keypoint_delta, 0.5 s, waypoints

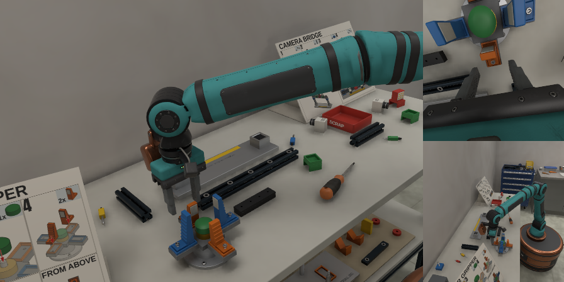R -110 526 707, 0 100 0, -79 0 -61, 56. Camera 620, -4 47 88, 100 9 0

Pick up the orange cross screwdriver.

R587441531474500526527500473
